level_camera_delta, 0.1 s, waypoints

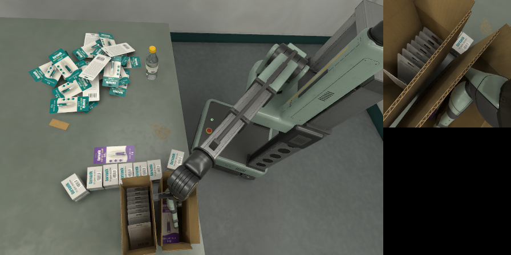R 86 866 63, 13 69 -71, -15 72 67, 66, tips 15 -8 124, 15 101 125, 6 44 74, -10 41 66. Camera 1731, 16 89 43, 98 -18 0

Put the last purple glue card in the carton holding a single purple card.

R500416495495505495499t500500500i500500500m500500500r500500499
